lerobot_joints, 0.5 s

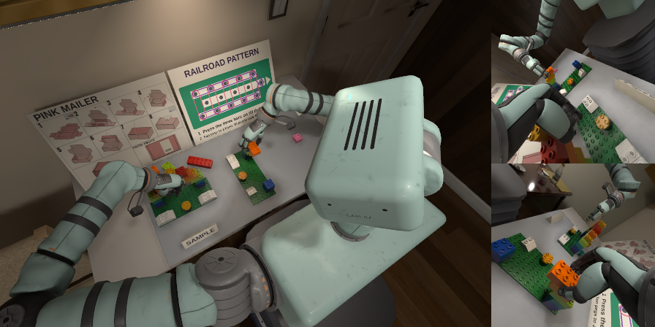R joints 59 43 -43 112 111 -89 6, 416 -41 128, 0 0 -100, 1 100 0, 26, tips 13 18 104, 17 57 105, 3 57 105. L joints 56 92 -56 120 142 -67 -42, 371 252 133, -2 -1 -100, 2 100 -1, 0, tips 18 -36 68, 15 -37 103, 5 -37 63. Torso joints 252. Base. Camera 35 232 798, 42 -28 -86, -50 -86 4
{"right_j1.pos": 59.3, "right_j2.pos": 43.2, "right_j3.pos": -43.3, "right_j4.pos": 111.8, "right_j5.pos": 110.6, "right_j6.pos": -88.7, "right_j7.pos": 6.0, "right_grip.pos": 33, "right_thumb_x.pos": 12.7, "right_thumb_y.pos": 18.3, "right_thumb_z.pos": 104.3, "right_index_x.pos": 17.5, "right_index_y.pos": 57.1, "right_index_z.pos": 105.4, "right_middle_x.pos": 3.0, "right_middle_y.pos": 57.4, "right_middle_z.pos": 105.4, "left_j1.pos": 56.2, "left_j2.pos": 91.5, "left_j3.pos": -55.5, "left_j4.pos": 120.3, "left_j5.pos": 142.5, "left_j6.pos": -66.8, "left_j7.pos": -41.6, "left_grip.pos": 0, "left_thumb_x.pos": 18.0, "left_thumb_y.pos": -36.2, "left_thumb_z.pos": 67.7, "left_index_x.pos": 15.4, "left_index_y.pos": -36.6, "left_index_z.pos": 103.3, "left_middle_x.pos": 5.2, "left_middle_y.pos": -36.9, "left_middle_z.pos": 62.5, "t1.pos": 251.7, "forward.pos": 0.0, "left.pos": 0.0, "turn_left.pos": 0.0}

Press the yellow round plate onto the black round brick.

{"right_j1.pos": 59.5, "right_j2.pos": 43.3, "right_j3.pos": -43.3, "right_j4.pos": 112.1, "right_j5.pos": 110.7, "right_j6.pos": -88.8, "right_j7.pos": 6.3, "right_grip.pos": 40, "right_thumb_x.pos": 12.7, "right_thumb_y.pos": 14.9, "right_thumb_z.pos": 104.5, "right_index_x.pos": 17.5, "right_index_y.pos": 60.0, "right_index_z.pos": 105.3, "right_middle_x.pos": 3.3, "right_middle_y.pos": 61.3, "right_middle_z.pos": 105.7, "left_j1.pos": 56.2, "left_j2.pos": 91.5, "left_j3.pos": -55.5, "left_j4.pos": 120.3, "left_j5.pos": 142.5, "left_j6.pos": -66.8, "left_j7.pos": -41.6, "left_grip.pos": 0, "left_thumb_x.pos": 18.2, "left_thumb_y.pos": -37.3, "left_thumb_z.pos": 67.7, "left_index_x.pos": 15.2, "left_index_y.pos": -38.1, "left_index_z.pos": 103.5, "left_middle_x.pos": 5.2, "left_middle_y.pos": -36.9, "left_middle_z.pos": 62.4, "t1.pos": 251.7, "forward.pos": -0.1, "left.pos": 0.0, "turn_left.pos": 0.0}
